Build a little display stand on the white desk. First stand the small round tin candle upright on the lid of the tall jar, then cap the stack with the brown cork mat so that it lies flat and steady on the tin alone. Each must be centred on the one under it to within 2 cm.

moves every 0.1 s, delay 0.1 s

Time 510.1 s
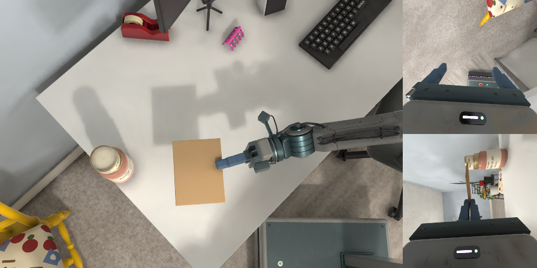C576 R510743288405500469500600500003e650714309 L445767149500600500501500600110e535701148

R432475513500487500500
R432478513500487500500
R432482514501487500500
R431488514501487499500
R430493514500488499500
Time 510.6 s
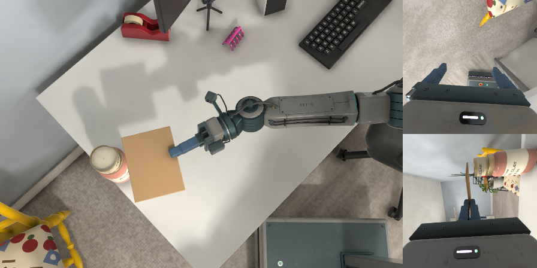C576 R482734294412499452499600500003e623718318 L445767149500600500501500600110e535701148

R431499514500488499500
R435504513500489499500
R447506510500490500500
R460505507500492500500
R477503504
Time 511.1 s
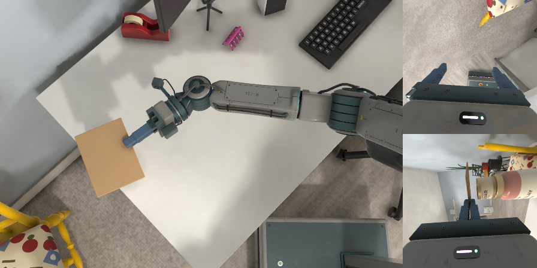C576 R457735299421499439500600499003e590719315 L445767149500600500501500600110e535701148

R489501501
hold
hold
hold
hold
R501506500
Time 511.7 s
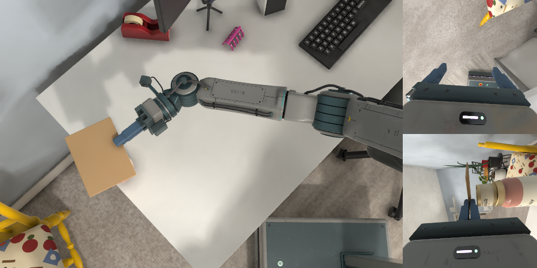C576 R452735300423500436500600500003e581717313 L446767149500600500501500600110e535701148

R502510500
R502514500
R502514499
hold
R502506499
